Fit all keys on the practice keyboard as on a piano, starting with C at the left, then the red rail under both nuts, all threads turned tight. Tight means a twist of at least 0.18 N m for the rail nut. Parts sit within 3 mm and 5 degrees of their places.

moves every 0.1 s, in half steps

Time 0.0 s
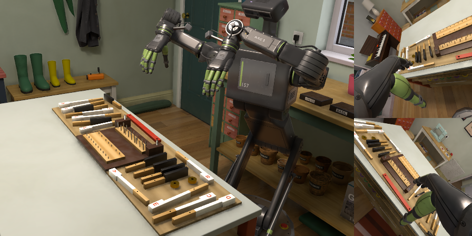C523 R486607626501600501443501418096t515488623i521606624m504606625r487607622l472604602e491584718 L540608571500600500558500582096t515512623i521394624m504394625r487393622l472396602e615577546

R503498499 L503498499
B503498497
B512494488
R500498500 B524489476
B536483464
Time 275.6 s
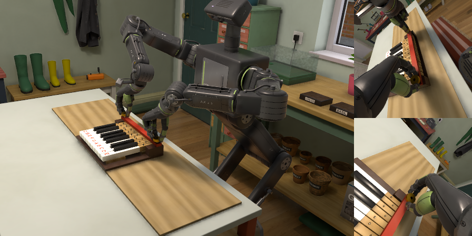C523 R453650606499600501437499578021t516527624i524563625m506564625r490543556l478541551e453573658 L490649551500600499564499423021t515470624i523436625m506434625r490457556l478458551e570596511

R499502504501568498500t500504499i500498499m500498499 L496502502503570499500t500494498i500503499m500503499
R498502503501530498500t500499500i500501500m500501500 L498502503503532499500t500501500i500499500m500499500
R499502504t500498500i500503500m500503500 Lt500503500i500497500m500497500
Rt500496500i500505500m500505500 Lt499504500i500496500m500495500
Rt500495500i500508500m500506500r500499502l500499502 Lt499506500i500495500m500495500r500501502l500501502
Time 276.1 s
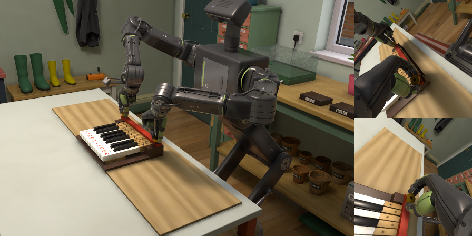C523 R453650606500600502464498593027t515525624i524566625m506567625r490543556l478541551e455573654 L490649551500600500536500407027t515474624i524433625m506431625r490457556l478458551e564599512

Ri500506500r500498506l500498505 Lm500498500r500500504l500501503
Rt500499500r500498504 Lt500502500m500499500r500501504l501503504
Rr500497504 Li500499500r500503504l501501505
Rr500498504l501500502 Lr500503504
Lr500501505l500500503
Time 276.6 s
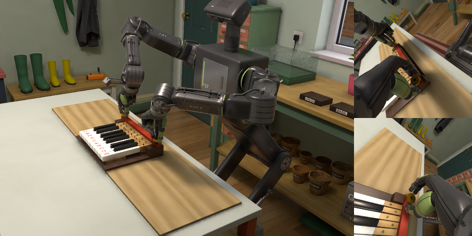C523 R453650606501600502464498593035t515522624i524572625m507572625r490540562l478539556e454573654 L490649551500600500536500407034t515478624i524429625m506429625r490460562l479461557e564599512

Rl500500502
Rr500500502l500500502 Ll500500502
L498502503498498499500
R498502503497470501500r500501501l500500502 L499502502498470499500
R498502503497430501500r500501501e518478484 L499502502498430499500
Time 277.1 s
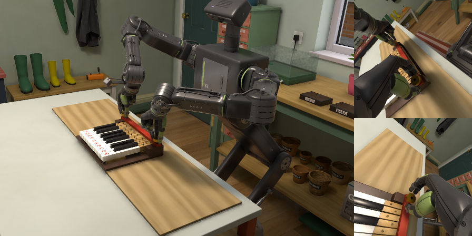C523 R453650606500600502461498592035t515522624i524572625m507572625r490539565l478539559e454572655 L490649551501600500539500408034t515478624i524429625m506428625r490460566l478461560e565598512

R501500503500414500500 L501500503499412502500e591480487
R499500504500416500500l501500500 L501498506499416502500
R498500503500422500500 L498500506500422500500
R495502504499426502500 L497502505501424498500
R496502502499428502500e506486509 L498502503500426500500e544486499
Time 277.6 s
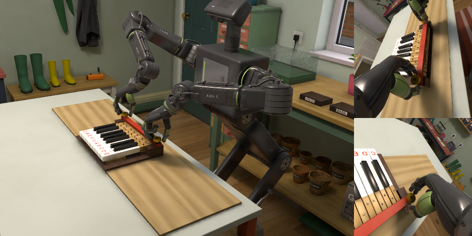C523 R453650606500600501406499534035t515522624i524572625m507572625r490540566l479539559e453569667 L490649550501600500594499465034t515478624i524429625m506428625r490460566l478461560e575590511

R498502503500428500500 L499502504500426500500e534500497
R498500503500422500500 L499502504500420500500
R497502505500414500500 L498502503500410500500
R495502504500408500500e497506551 L495500504500404500500
R495502504498402499500e494524562 L495502504500402500500
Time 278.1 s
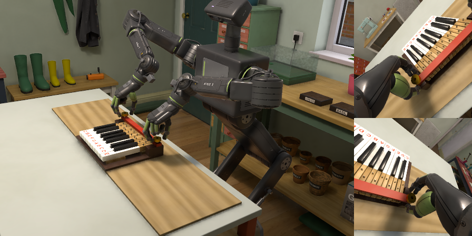C523 R453650606500600501409500459035t515522624i524572625m507572625r490540566l479539559e451571688 L490649551501600500591499541034t515478624i524429625m506428625r490460566l478461560e565586514

R495500504498404499500 L496502502500404500500
R497502505500412500500 L496502502498410499500
R498502503500418500500 L499502502499416497500
R496502502500426500500 L500502500501424498500
R493500503500432500500 L497502501501432498500e487486513
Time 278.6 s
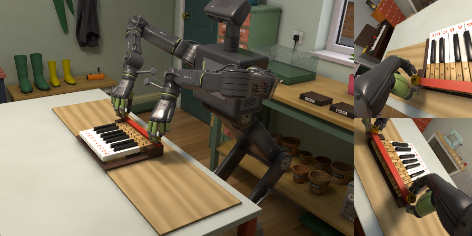C523 R454650606500600500466500406035t515522624i524572625m506572625r490540566l479539559e452580706 L490649551500600501534499594034t515478624i524429625m506428625r490460566l478461560e545585523

R495500504500436500500e485522480 L496504502499436497500e491462520
R495500504497436501500e476550479 L496500502498436499500e496452524
R497502505498432499500e473558469 L498500503500432500500e499462519
R498502503500428500500e471554454 L498500503500430500500e500472514
R501502503500420500500e471552436 L498502499500422500500e499476516
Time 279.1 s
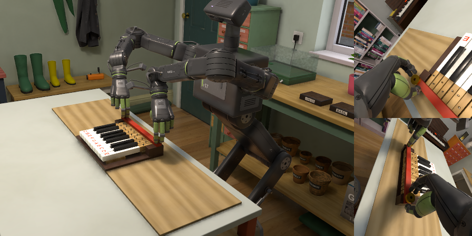C523 R453650606501600500527500404035t515522624i524572625m506572625r490540566l479539559e449596707 L490649551501600501472499596034t515478624i524429625m506428625r490460566l478461560e534575535

R499502502500408500500 L498500499500408500500e496476519
R499502502500420500500t500504500i500495500m500496500 L497500501500422500500t500495500i500504500m500504500e503484507
R499502502497458501500 L496500502498462499500
R501502503t500504500i500495500m500496500 Lt500495500i500504500m500504500
R499502504500500500500t500504500i500495500m500496500 L501500506500500500500t500496500i500504500m500504500
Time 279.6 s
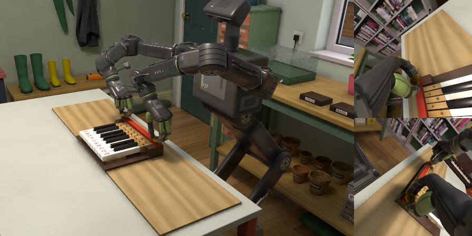C523 R453650606501600499571498430027t515526624i524567625m506568625r490540566l479539559e445602699 L490649550501600500429500570026t515474624i524433625m506432625r490460566l478461560e529572543

Ri500495500m500496500 Lt500501500i500504500m500504500
R499502502t500498500i500497500m500496500 Li500499500m500504500
Rt500502500m500499500 L497502501i500499500m500502500
Rt501510498i499496499m500498499r500500498l500500499 Lt501492498i499503499m500502499l500500499
Rt501517496i498493498m500495498r500500497l500500497 Lt501487497i499507499m500504498r500500497l501500497
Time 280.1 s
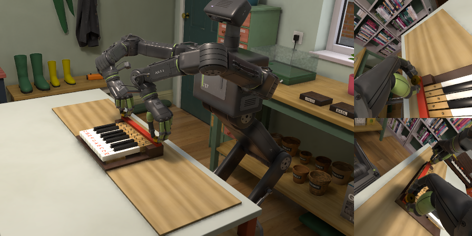C523 R453650606501600499571499429024t515526624i524564626m506565625r490540566l479539559e445602698 L490649551501600501429500570025t515474624i524433625m506436625r490460566l478461560e529572542

Rt501518495i498491497m499494497 Lt501491498i499505499m500502498
R498502503500522500500t502518495i498489497m499492497r500500497l501500497 L499500502500522500500t501491498m500504498r500500497l501499497
R498502503502562501500t502517495r500500497 L499502502500562500500t501490498i499506499r500500497l501500498
R498502503500586500500l501501498e510464524 L499500502500586500500t501489498m500505499r500500497l500500498
R499502502497584501500r500500497l500500498 L499500502499584502500t501488497i500506498r500500497l500500498
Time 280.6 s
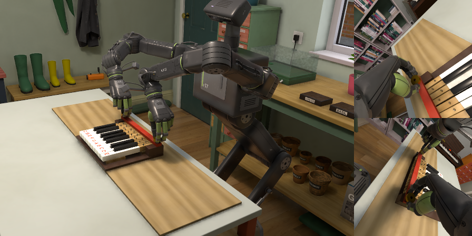C523 R453650606501600501547500412020t515529624i524565626m506564625r491540561l479540555e448599706 L490649551501600501452500588022t515472624i523435626m506436624r490460562l479460556e533570540

R499502502498576499500 L499502502500576500500t501486496i499507497m500506498r500500497l500500498
R498502503500574500500r500500497l500500498e501454481 L497502501498572499500t501484495i499508497m500507497l500499498e570486451
R498502503500574500500 L497502501500572500500r500499498l500499498
R498502503500572500500e487480459 L499500502500572500500t501487496i499507498m500505498l500499498
R496502502501576498500r499501499l500501499 L499500502500576500500t501489498i499506499m500504499r500499498
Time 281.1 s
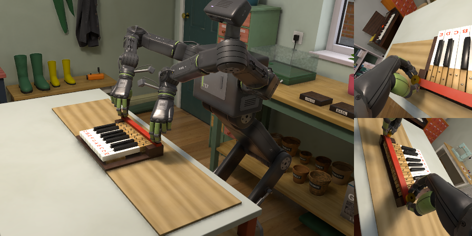C523 R453650606500600500472500404020t514529624i524564626m506564625r491540558l479540552e450594710 L490649551501600501528499596021t515471624i524435625m506436625r490459558l479459552e543567533

R496502502500584500500 L496502502500582500500r499499499l500499499e604510433
R496502502500592500500 L499502502500588500500r499499499
R496502502500598500500r500501499l500501499 L499502502500596500500t501489497r499498499e627530432
R496502502500602500500 L499502502500600500500t501489497m500505498
R496502502500594500500 L499502502500592500500t501487496i499508498m500506498
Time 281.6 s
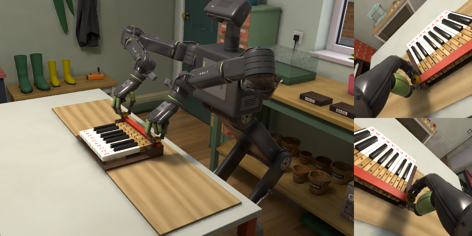C523 R453650606500600500410500457020t514528624i524564626m506563625r490541557l478542551e446590693 L490649551501600500591499542021t515471624i524435625m506436625r490457556l478458551e563570521

R496502502500586500500t503517495m500494498r500502499e498474358 L499504502500582500500t501485495m500507497e600532464
R496502502500578500500 L498504503500576500500i499510497
R498502503503570499500e514462376 L498502503500568500500e570540472
R496502502503566499500e526444384 L498502503500564500500t502485496m500508497e561568464
R498502503501566498500e535436388 L498502503500566500500t502488497i499507498m500506498e553590461
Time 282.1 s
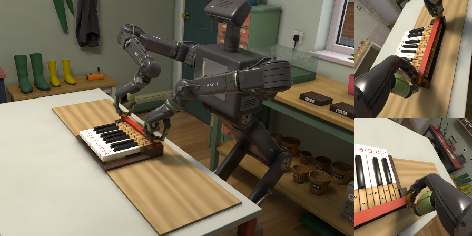C523 R453650606499600501403499526020t514528624i524564626m506563625r490543556l478542551e447583672 L490649551501600500597499475021t514471624i524435625m506436625r490457556l478458551e573577515

R498502503501572498500e539446393 L499502502500570500500t502490497i499506498m500505498e541602465
R498502503501576498500e541454397 L501504503500574500500e526604472
R498502503500580500500e543462401 L501504503500582500500t501487497i499507498e507590483
R498502503500590500500e539478408 L501504503501592498500t501486496i499508498m500506498
R498502503500582500500t502511497i499494498m500497499 L499502504500584500500t501492498i499505499m500504499
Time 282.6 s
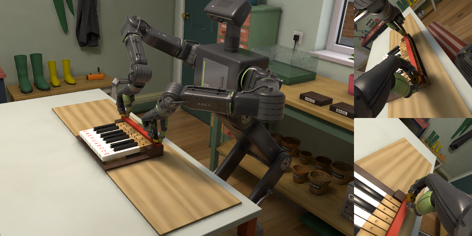C523 R453650606500600501438499579020t514528624i524564626m506563625r490543556l478542551e454573657 L490649550501600500563500422021t515471624i524434625m506435625r490457556l478458551e568597511

R498502503500546500500t500502500i500499500m500499500 L499502504500548500500t501499500i500501500m500501500
Rt501498500i500502500m500501500 Lt500502500i500498500m500499500
Rt501496500i500504500m500504500 L502502504t500504500i500496500m500496500
Rt501494500i500509500m500507500r500499501l500499501 Lt500504500i500496500m500495500
Rt501495500i500507500m500507500r500499502
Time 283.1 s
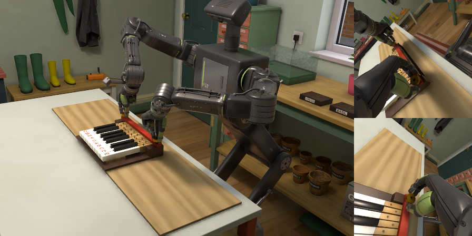C523 R453650606500600502464498593027t514525624i524567626m506566625r490543556l478542551e454574655 L490649551501600500536500407028t515474624i524431625m506432625r490457556l478458551e564599512

Rt501498500i500503500m501504500r500498506l500498505 Lm500498500
Rr500499504l500499504 Lt500502500i500499500m500499500r500501502l500500503
Lm500499500r500502506l501502505
Rt500501500r500498503l501499503 Lm500499500r500501504l501503505
Rr500498503 Lr501503504l501502504
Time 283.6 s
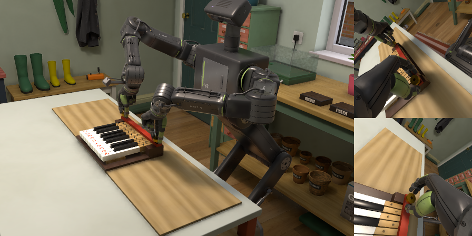C523 R453650606500600502464498593035t515522624i524572626m507572625r490541562l478540556e454574655 L490649551501600500537500407034t515477624i524429625m506429625r490459561l479460555e564598512

Rr500499503l501499503 Lr500502504l500500503
Rr500500502 Lr500501503l500500502
R498502503500484500500 L498502503500484500500r500500502l500500502
R498502503500446500500r500501501 L498502503498446499500r500499501
R499502504498418499500r500501501e517478490 L501502503498418499500r500499501e589482486
